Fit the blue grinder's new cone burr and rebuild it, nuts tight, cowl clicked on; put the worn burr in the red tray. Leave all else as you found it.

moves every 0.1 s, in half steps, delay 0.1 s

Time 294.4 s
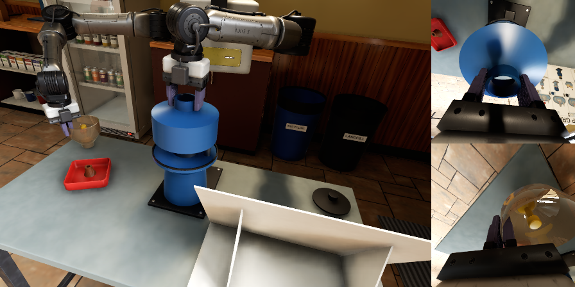C533 R377621442500600500575500566005e355542513 L486565393499600501596501473057e555527435

L495504501500500500500e496500500
hold
hold
hold
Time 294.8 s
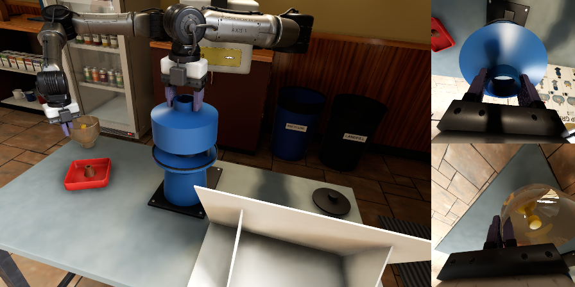C533 R377621442500600500575500566005e355542513 L485566393501600500596499473057e554527435

L500514500
L502528501
L502536501
L500536500
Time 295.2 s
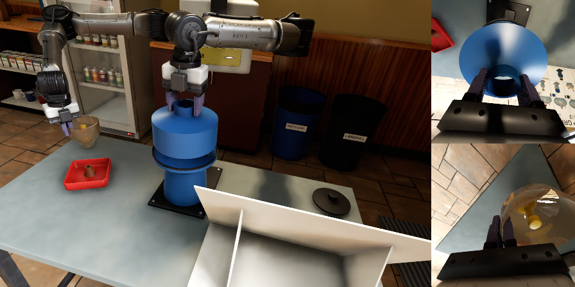C533 R377621442500600500575500566005e355542513 L486571393500600500596500473057e556530435

L500536500
L500532500
L500526500
L500522500
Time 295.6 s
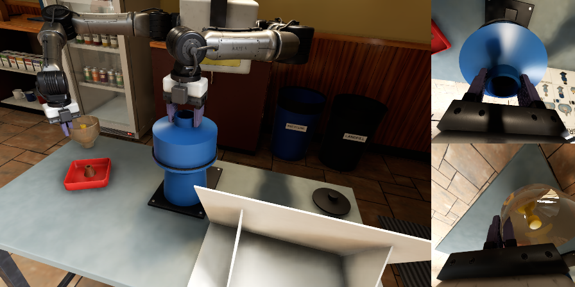C533 R377621441500600500575500566005e355542513 L486576393500600500596500473057e556533434

L500526500
L499530502
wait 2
L500534500
L500540500
L500542500
L499544502
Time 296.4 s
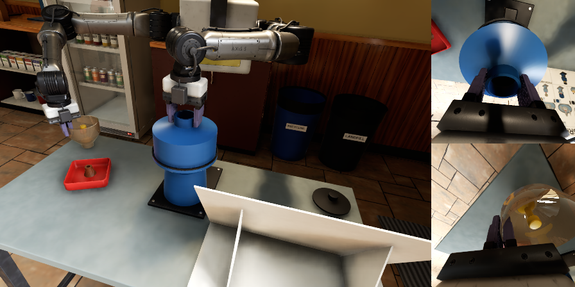C533 R377621441500600500575500566005e355542513 L485576392500600500596501473057e556533434

hold
L500542500
R498500503
hold
L500540500
L500530500
